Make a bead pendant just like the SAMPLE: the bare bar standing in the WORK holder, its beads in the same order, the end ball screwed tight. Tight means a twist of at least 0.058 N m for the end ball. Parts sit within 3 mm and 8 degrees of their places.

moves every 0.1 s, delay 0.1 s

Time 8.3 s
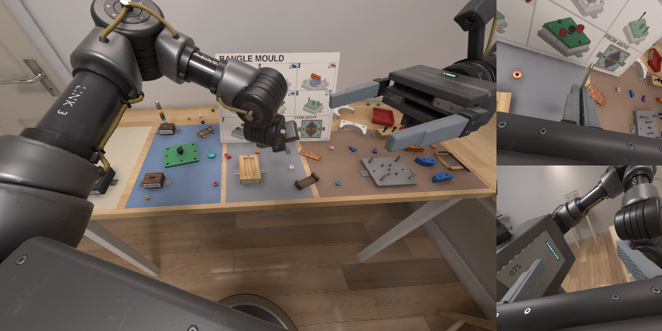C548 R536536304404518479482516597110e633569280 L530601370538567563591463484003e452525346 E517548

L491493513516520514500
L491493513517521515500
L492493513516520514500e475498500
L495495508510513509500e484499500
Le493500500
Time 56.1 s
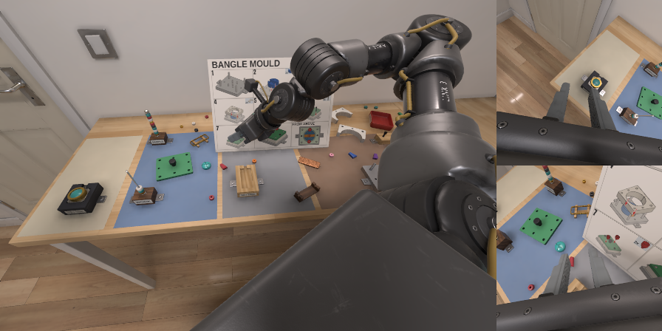C548 R494592364440570538555502584029e594535356 L378560293461573556582499557030e371492207 E465548

R566497521499507499500
R568498518499507499500
R568499515499507500500
R569499512500508500500
R570499509500508500500e532534450
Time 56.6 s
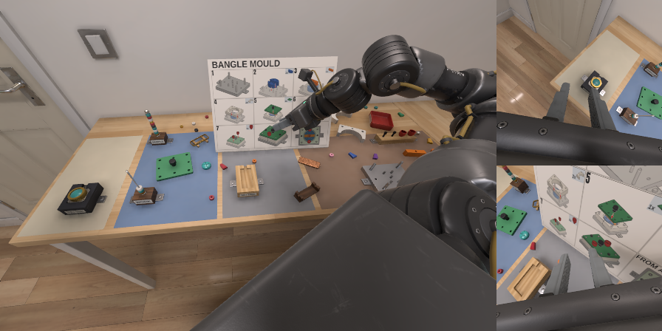C548 R525590373444571542562503578029e625551332 L378561293461573556582499557030e371492207 E465548

R569499505499508499500e527529451
R569499503499509500500e524517448
R569499499500510500500e523500443
R570497495500510499500e521495439
R569496490500511499500e516491441
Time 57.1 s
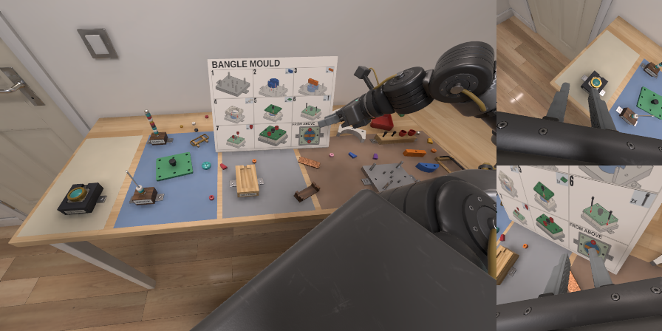C548 R560589376450571549573504568029e640562303 L378560293461573556582499557030e371492207 E465548

R568496488500511500500e512491442
R568496484500512500500e508496445
R567495481501512500500e503504448
R567496484501513500500e500504455
R568500491501515499500e499502467
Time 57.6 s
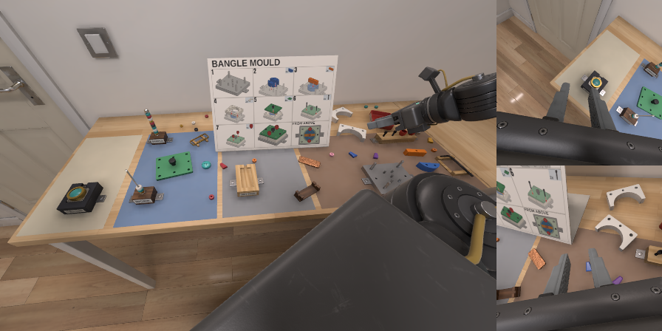C548 R599587368462571559586504551029e645560274 L378560293461573556582499557030e371492207 E465548

R565505509501518499500e499502485
R561509527501520499500e500502505
R551515545502520499500e501502525
R538518556502519499500e500504539
R526518563502517499500e498503549
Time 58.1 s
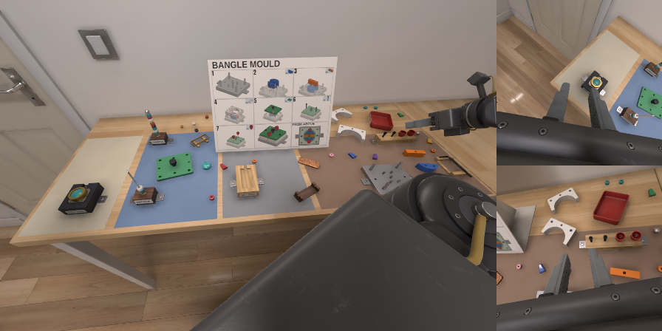C548 R631590375482570569597503523029e645561270 L378561293461573556582499557030e371492207 E465548

R519518567502516499500
R513519568502515499500
R510519568502514498500
R509519567502514498500
R509520567502514499500
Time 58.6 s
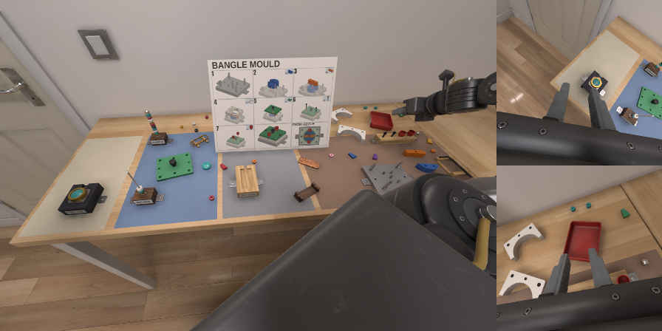C548 R642600407501568573600502497029e643561296 L378561293461573556582499557030e371492207 E465548

R509521566502513499500
R509522563502512499500
R507521553502509498500
R504517539501506498500
R501509521501503499500
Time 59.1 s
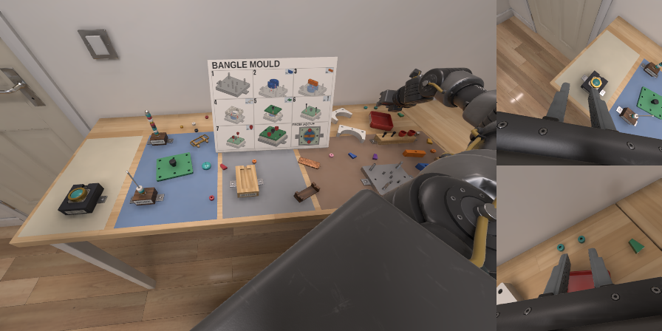C548 R648612438517566573597501476029e629555326 L378561293461573556582500557030e371492207 E465548

R499502508
hold
hold
hold
hold
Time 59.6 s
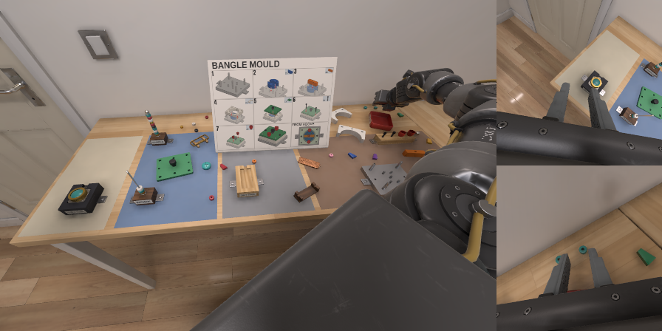C548 R648614444520566573597500474029e624554333 L378561293461573556582499557030e371492207 E465548

hold
R498500501
hold
hold
hold
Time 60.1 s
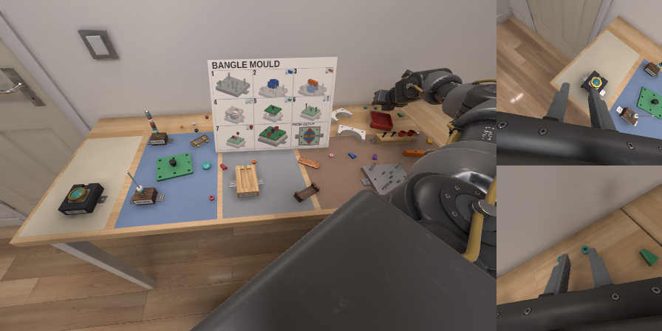C548 R648614444520566573597500474029e624554333 L378561293461573556582499557030e371492207 E465548

hold
R503499500
R505498500
R506499501
R505499501
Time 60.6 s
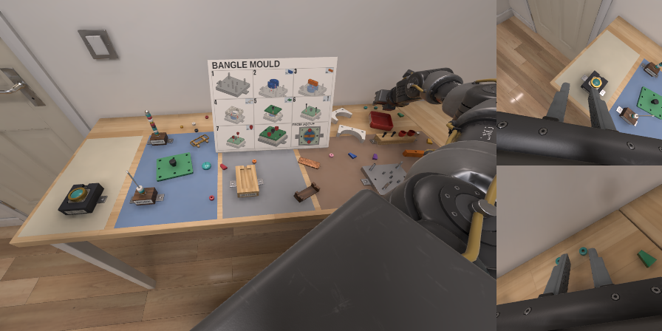C548 R649614444520566573597500474029e624554334 L378561293461573556582499557030e371492207 E465548

hold
hold
R501500500
hold
hold
R502505506
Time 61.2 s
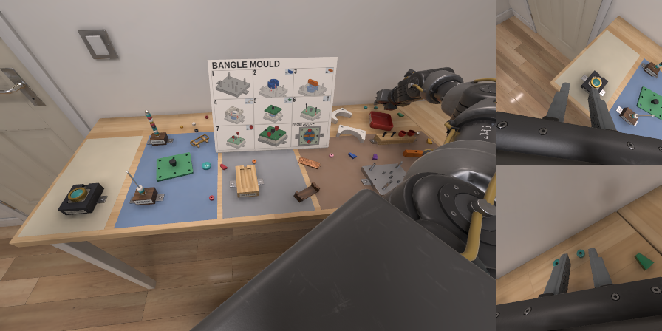C548 R650614445520566573597500474029e623554334 L378561293461573556582499557030e371492207 E465548

R503510511
R503512514
R503512512
R502509508
R501507503
